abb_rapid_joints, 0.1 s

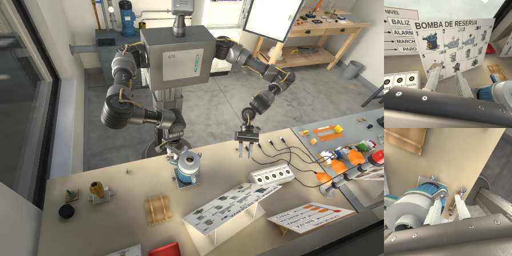R joints 94 20 -113 112 -68 -4 58, 448 -147 170, -1 0 -100, -85 -53 1, 33. L joints 79 46 -94 115 -32 -44 -69, 617 179 259, 73 -31 -61, -39 -92 0, 36. Torso joints 869. Base. Camera 985 -350 1082, -57 31 -76, 36 93 11
T_ROB_R: MoveAbsJ [93.6,20.2,-113.3,112.0,-68.0,-4.4,58.5], vmax, fine, tool0;
T_ROB_R: g_MoveTo 33.4;
T_ROB_L: MoveAbsJ [78.6,45.6,-94.5,115.1,-32.4,-43.6,-69.3], vmax, fine, tool0;
T_ROB_L: g_MoveTo 35.8;
Set_torso [868.5];
Set_base [0.0,0.0,0.0];

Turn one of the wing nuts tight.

T_ROB_R: MoveAbsJ [94.0,23.0,-114.2,110.3,-67.1,-4.0,49.9], vmax, fine, tool0;
T_ROB_R: g_MoveTo 33.7;
T_ROB_L: MoveAbsJ [78.6,45.4,-94.5,115.1,-32.6,-43.6,-69.1], vmax, fine, tool0;
Set_base [0.1,0.0,0.0];
